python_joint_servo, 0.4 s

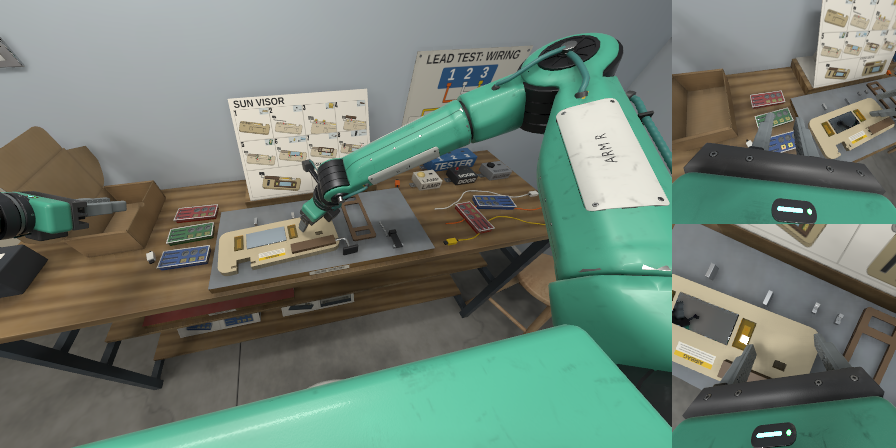R joints 110 25 -125 111 -108 44 59, 593 -48 75, 38 22 -90, 58 -81 4, 86. L joints 105 88 -99 127 77 -42 -160, 557 365 240, 73 -34 -59, -42 -91 -1, 30. Torso joints 621. Base. Head -12 48. Camera 132 -14 560, 65 -14 -74, -20 -98 0
right.servo_j([1.925, 0.436, -2.189, 1.931, -1.885, 0.772, 1.023])
right.gripper.move(0.086)
left.servo_j([1.825, 1.542, -1.726, 2.218, 1.339, -0.741, -2.786])
left.gripper.move(0.030)
torso.move(0.621)
base.move(0.000, 0.000, 0.000)
head.move(-0.205, 0.836)

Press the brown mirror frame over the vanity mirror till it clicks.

right.servo_j([1.887, 0.579, -2.190, 2.068, -2.257, 0.914, 1.443])
